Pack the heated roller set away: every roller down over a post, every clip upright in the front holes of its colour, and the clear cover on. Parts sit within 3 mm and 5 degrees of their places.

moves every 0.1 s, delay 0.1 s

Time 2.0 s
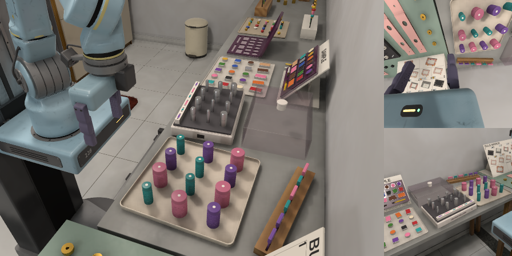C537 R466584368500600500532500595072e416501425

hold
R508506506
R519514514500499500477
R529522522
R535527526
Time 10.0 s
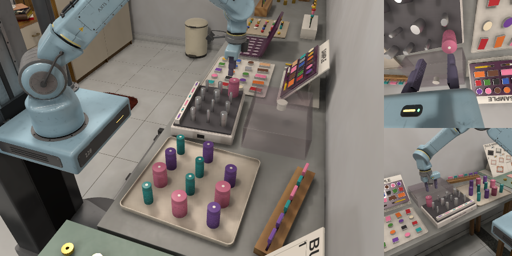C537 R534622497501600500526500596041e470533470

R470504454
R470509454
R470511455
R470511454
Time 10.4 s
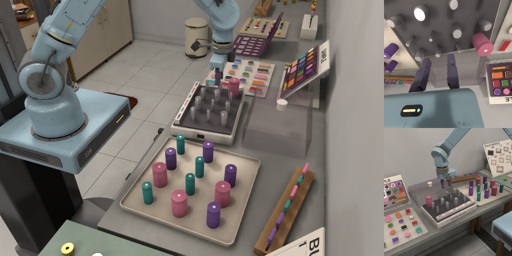C537 R521625478500600500526500596034e462522460

R470511455
R470511456
R470511455
R470511455
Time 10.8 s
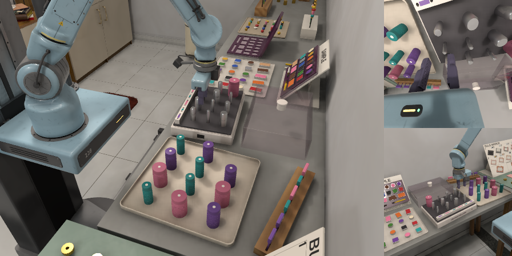C537 R508629458501600500526500597034e456516450

R470512455
R471514457
R478521467
R486525478
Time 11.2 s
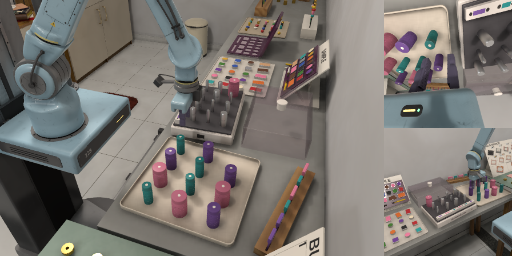C537 R495635438501600500526500597034e453514439

R494517489
R498505497
hold
hold
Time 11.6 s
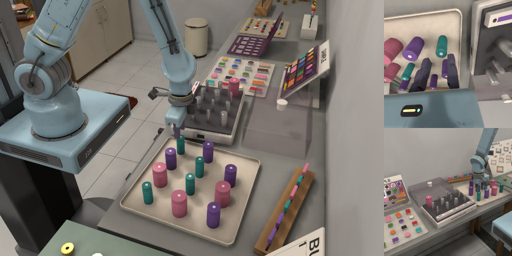C537 R492641434500600500526500597034e457517436

R500507500
R500515501
R500521501
R500522500500500500465
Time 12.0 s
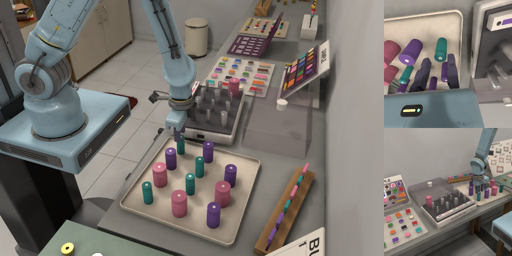C537 R493646435500600500526500597034e460519436

R500515499
R500506498
hold
hold
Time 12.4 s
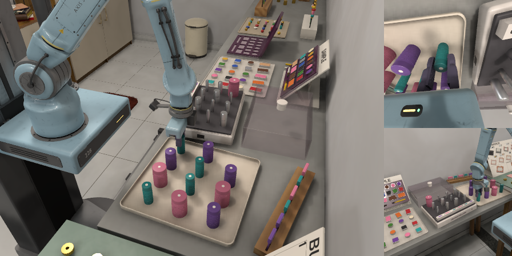C537 R492651434500600500526500597023e465523435

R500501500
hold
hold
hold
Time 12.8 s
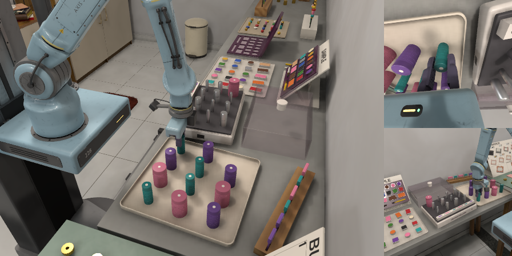C537 R492651434500600500526500597022e465523435

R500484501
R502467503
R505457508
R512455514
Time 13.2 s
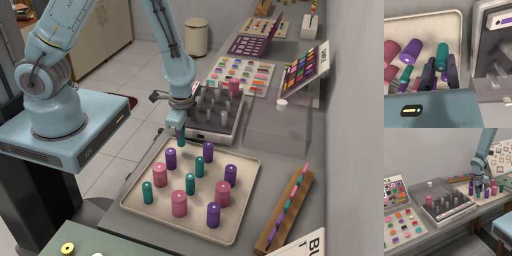C537 R493642435501600500526500596023e459518436

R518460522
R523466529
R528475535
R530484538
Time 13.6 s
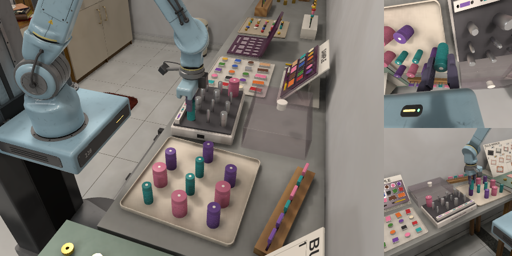C537 R502625446500600500526500596023e449511442

R532490540
R533493541
R533495541
R532496540499500500500
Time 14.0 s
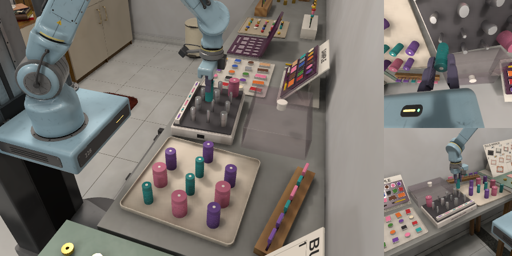C537 R516620463500600500526500597022e454515450

R532496541
R531498540
R527503533
R522507526
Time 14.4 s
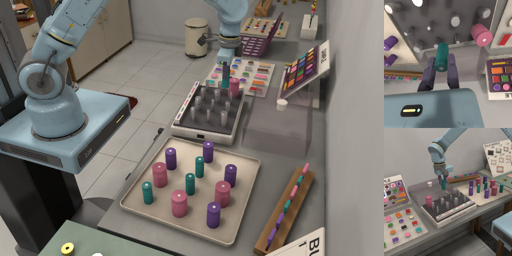C537 R529619481500600499526501597022e463523459

R512506515
hold
hold
hold
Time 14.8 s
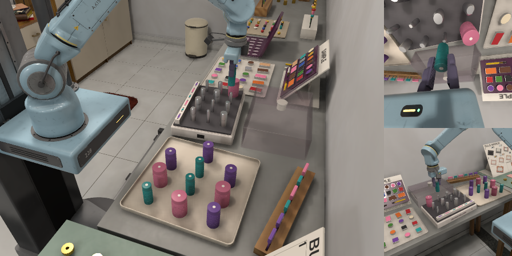C537 R534621486500600499526501596022e468528463

R501509500500500499500
R501518500
R500521500
R500521499501500500500
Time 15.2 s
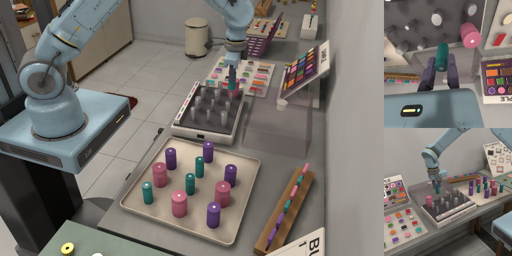C537 R534626486501600499526501596022e469529464

R500524500
R500528500500500500500
R500524500
R500517500
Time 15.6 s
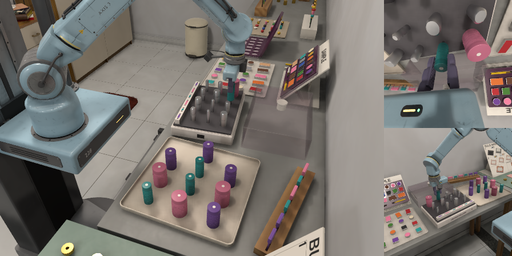C537 R534637486501600500526500597022e473534464

R500508500
hold
hold
R500500500500500500510
hold
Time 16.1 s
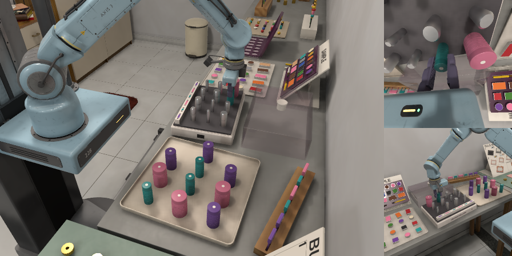C537 R534640486501600500526500597022e475536465

hold
hold
hold
hold
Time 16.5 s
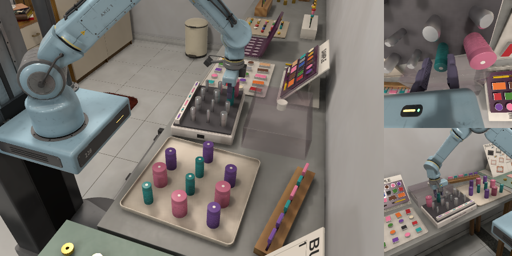C537 R534640486501600500526500597033e475536465

R500483501
R500465501
R498455496
R495456487500500500509
